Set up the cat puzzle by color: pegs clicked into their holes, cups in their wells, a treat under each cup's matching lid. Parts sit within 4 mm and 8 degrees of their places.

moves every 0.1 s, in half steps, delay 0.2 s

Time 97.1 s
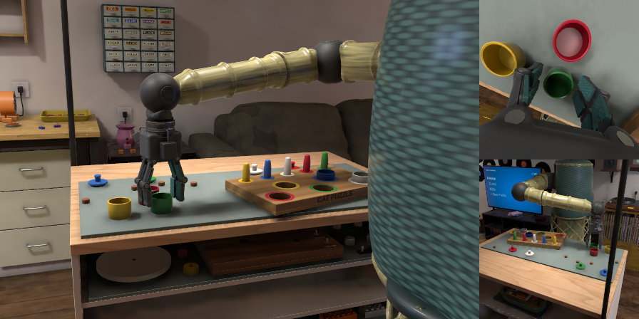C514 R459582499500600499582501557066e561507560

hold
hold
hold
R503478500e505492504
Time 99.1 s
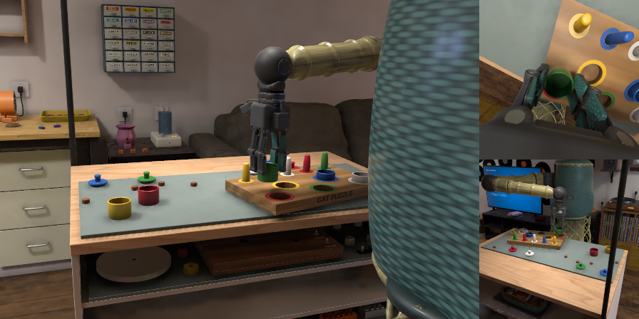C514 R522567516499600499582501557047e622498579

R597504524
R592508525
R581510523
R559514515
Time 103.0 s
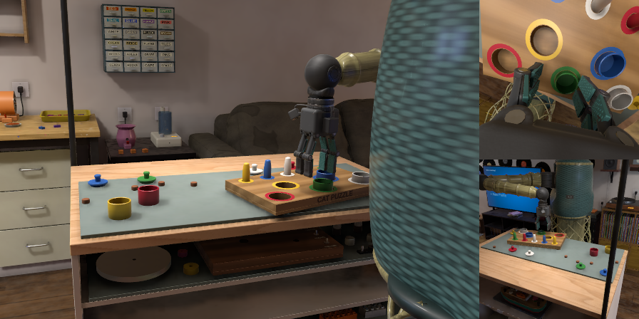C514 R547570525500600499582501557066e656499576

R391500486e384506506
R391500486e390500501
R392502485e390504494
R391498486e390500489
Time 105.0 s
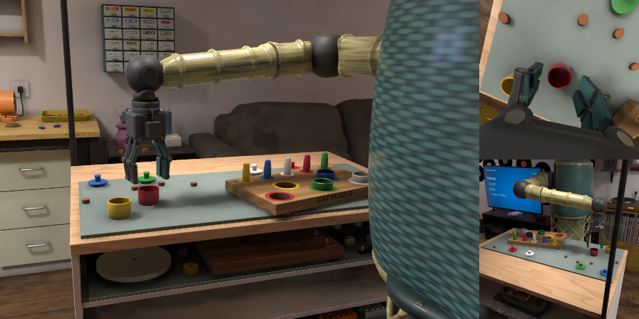C514 R448573512500600499582500557066e559503558

hold
R504500502
hold
hold
hold
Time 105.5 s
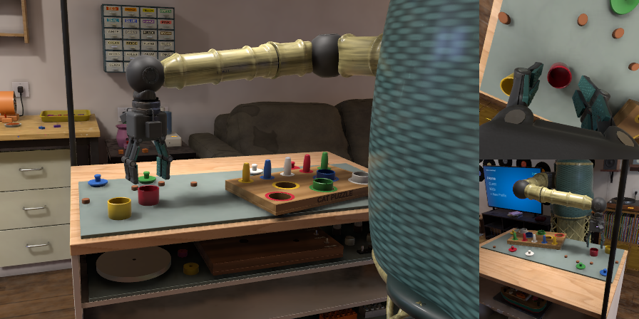C514 R449573512500600500582500557066e559503559

R500514500
R500528500
R500536500
R500534500
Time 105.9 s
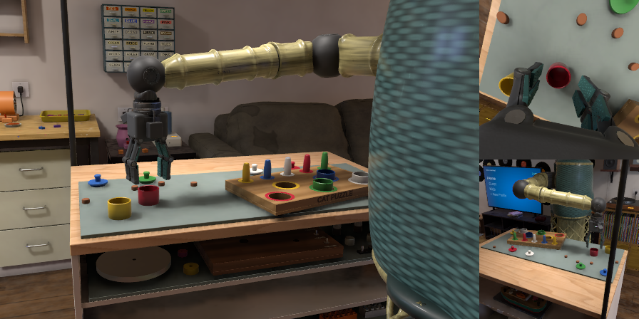C514 R449574512500600500582500557066e559503559

R499524498
R499512498
hold
hold
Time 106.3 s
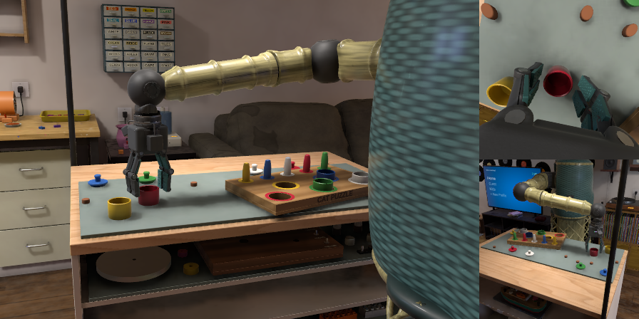C514 R449581512500600499582500557066e559507558

R500500500500500500471
hold
hold
hold
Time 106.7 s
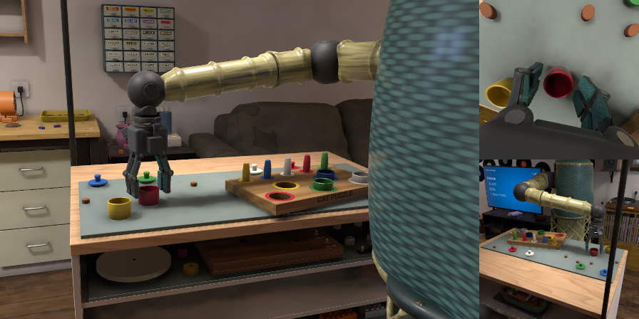C514 R449582512500600499582500557066e559507558

hold
hold
R504480499e505498504
R512458499
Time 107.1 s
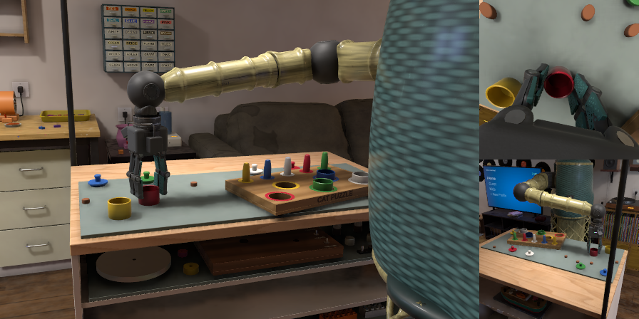C514 R449582512500600499582500557048e559507558

R538444496
R564442494
R585454493
R596472494
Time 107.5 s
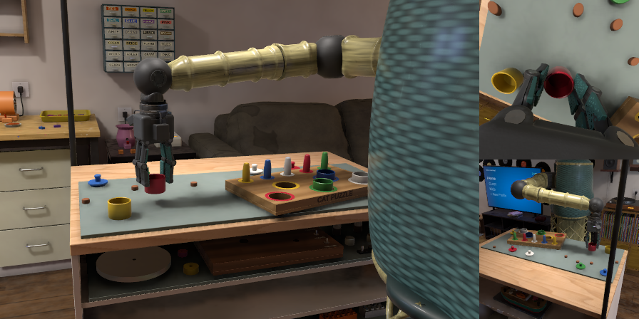C514 R454573512499600500582501557048e562504561

R601486493e578494536
R602492492
R602498492
R604500494
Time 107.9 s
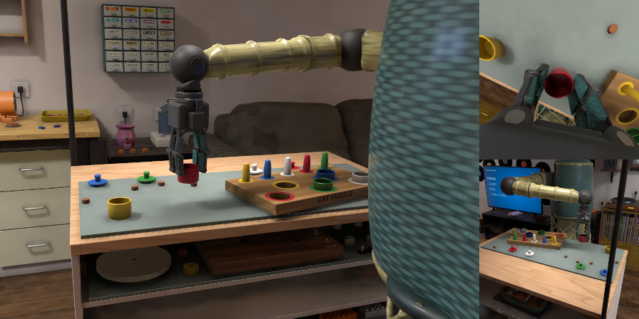C514 R475567510499600500582501557048e578499569

R604502494e581502523
R604502494e585504523
R604502494e585504518
R601504493
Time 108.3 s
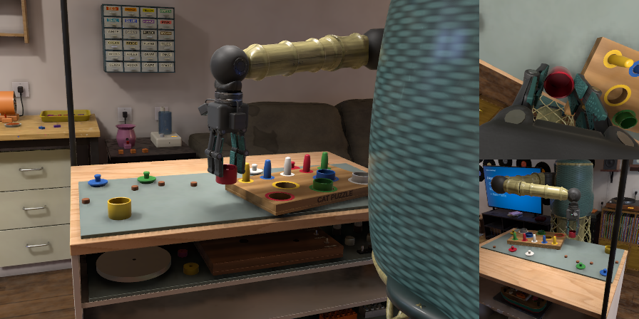C514 R498567509499600500582501557048e596498575

R597510491
R585510493
R562514495
R538514496
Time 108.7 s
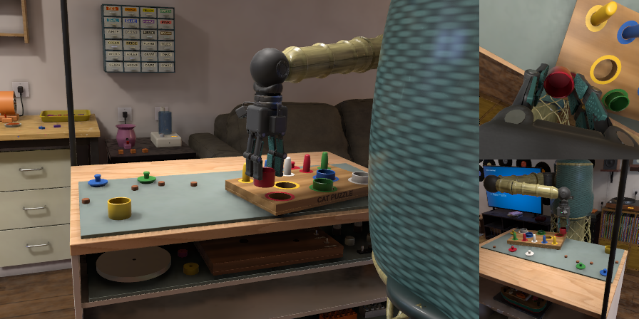C514 R520568508499600500582501557048e615498578

R517510499
R504504499
hold
hold
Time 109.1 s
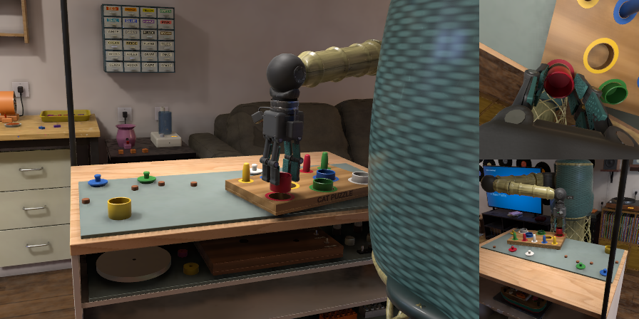C514 R527570507500600499582501557048e623499579

hold
R499500498
R498500497
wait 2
R499498498
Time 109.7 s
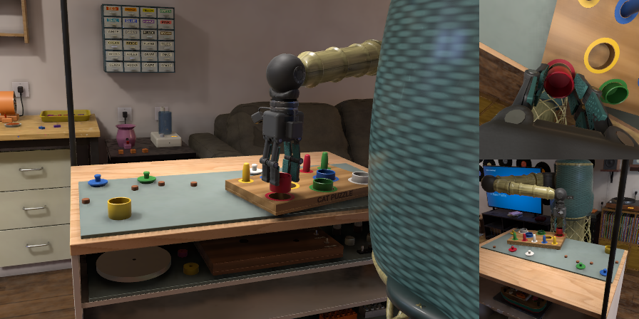C514 R527570507500600499582500557048e623499579

hold
R499502498e500510500
R498510501
R500516503
R500518500
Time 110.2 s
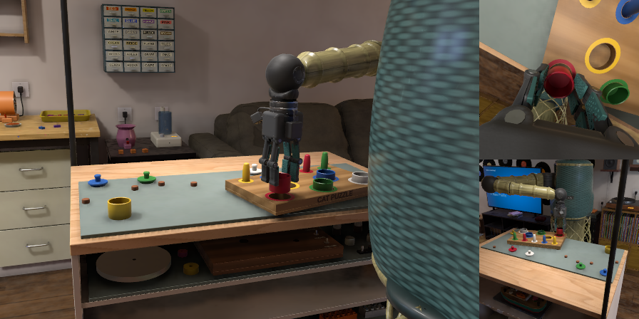C514 R526571507500600499582500557048e622500579

R500520497
R499520498
R500522500
R500520500
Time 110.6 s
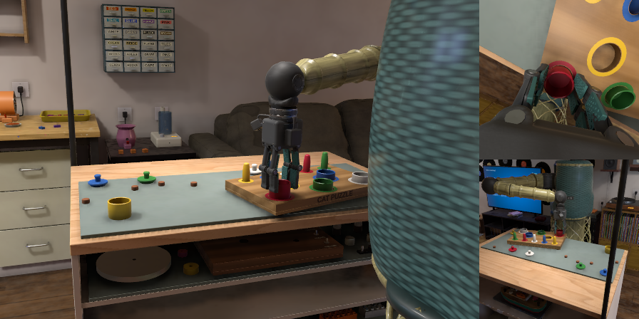C514 R526575507500600499582500557048e622502579

R500514500
R500508500
hold
hold
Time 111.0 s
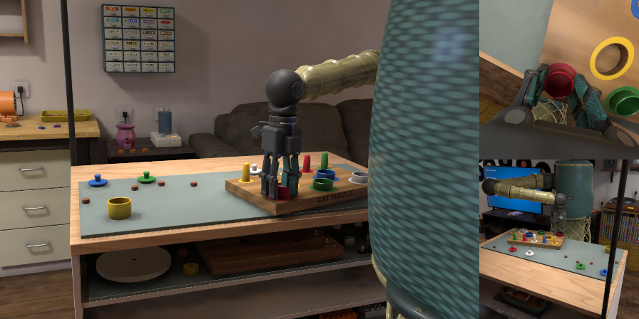C514 R526579507500600499582500557048e622504579

R500502500500500500518
hold
hold
R499500498
R499488498
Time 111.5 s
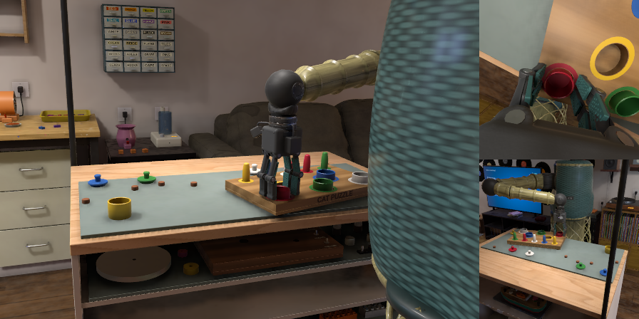C514 R526579507500600499582500557065e622504579

R500466500
R482450496
R453444488e451472495
R424458483e424482493
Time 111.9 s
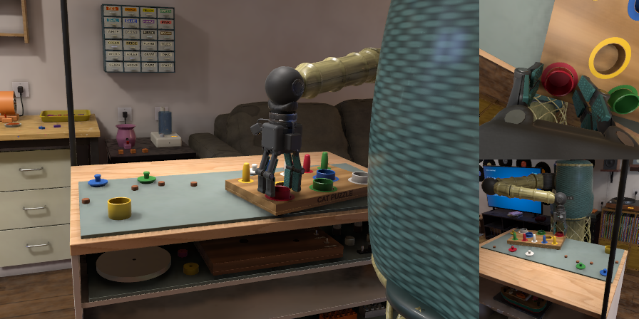C514 R526576507500600499582501557066e622502579

R405480482e403488486
R399496480e398500482
R397502478
R397500478
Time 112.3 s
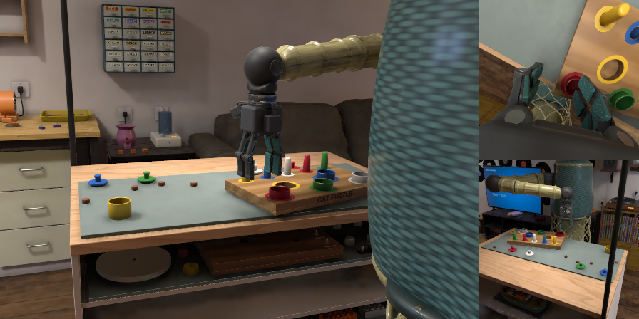C514 R511567504500600499582500557066e607497577

R396500476
R393500476e406508466
R395502478e412510464
R396502479e414508460
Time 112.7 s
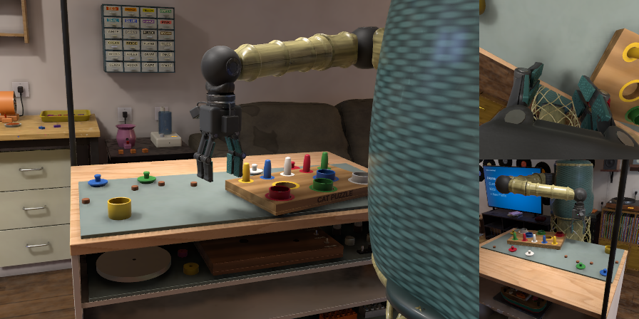C514 R489567499501600499582500557066e585497571

R397502478
R397502478
R397506478
R399510480
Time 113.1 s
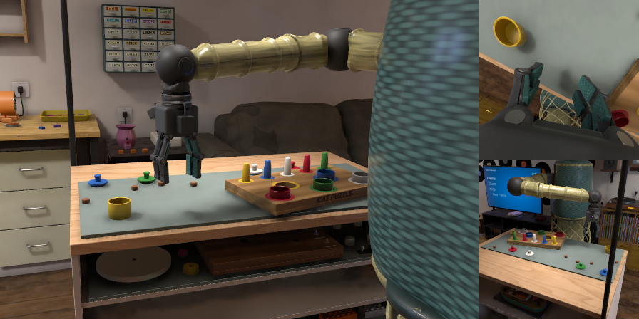C514 R466567494501600499582500557066e565499562

R404518480e430520448
R425524484
R455526491
R479520499
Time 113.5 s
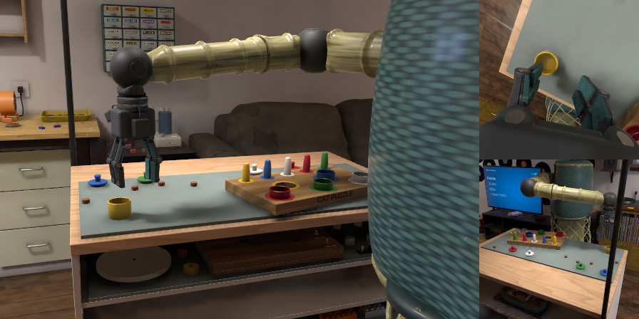C514 R444569490501600499582500557066e547501550

R493510500
hold
hold
hold
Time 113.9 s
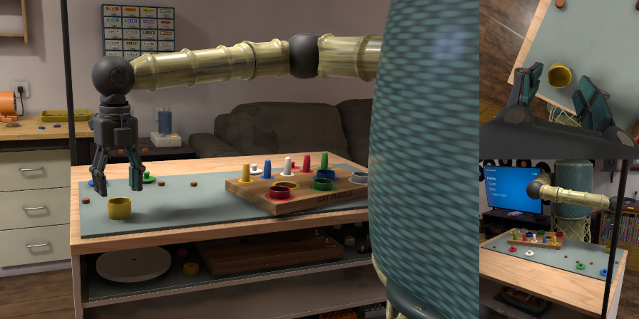C514 R437573488500600499582500557066e542503546

hold
hold
R502500503
hold
hold
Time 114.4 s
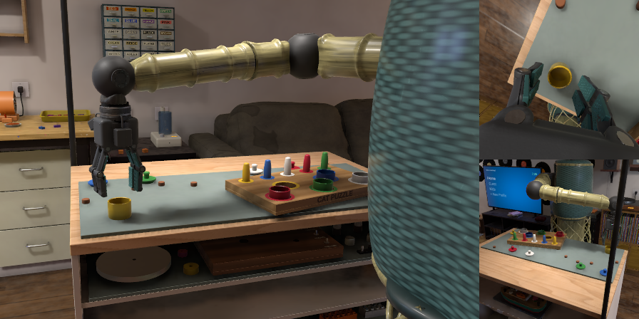C514 R437573488500600499582500557066e542503546

hold
R502514499
R502528499
R500536500
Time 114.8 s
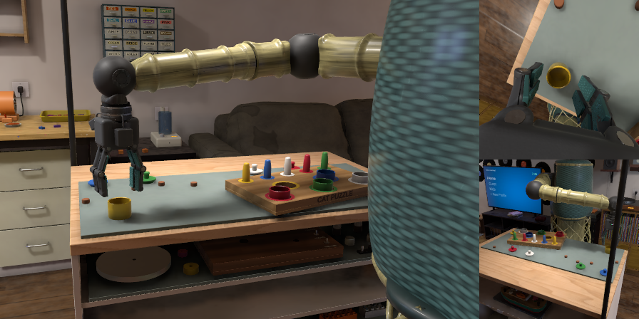C514 R437573489500600499582500557066e543503546

R499534498
R499524498
R500512500
hold
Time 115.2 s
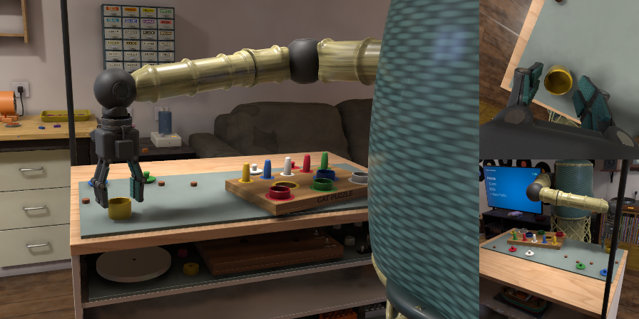C514 R437580489500600499582500557066e542507546

hold
R500500500500500500471
hold
hold
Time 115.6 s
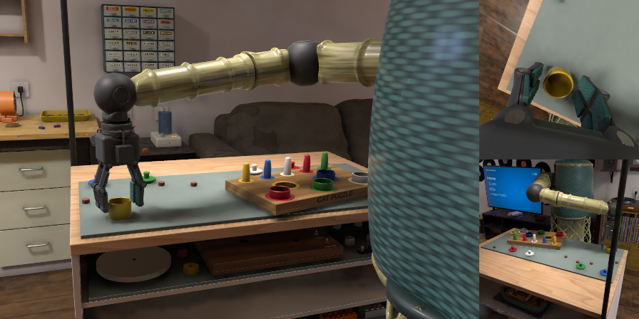C514 R437582489500600499582500557066e542508546

hold
hold
hold
R503478500
R512456503
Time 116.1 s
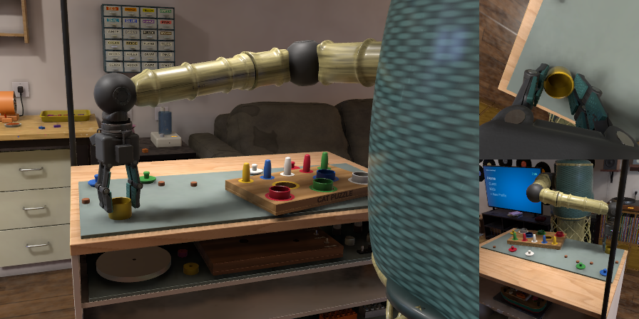C514 R437582489500600499582501557048e542508546

R537444515
R564442527e554474544
R581454533
R590472539
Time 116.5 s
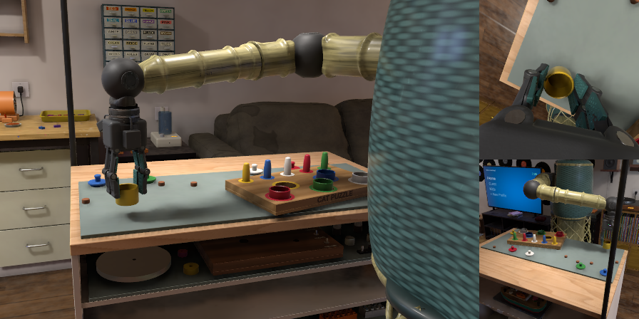C514 R443572491499600500582501557048e546503549

R593484542
R594494541
R597498541e588500546
R597500541e594500544
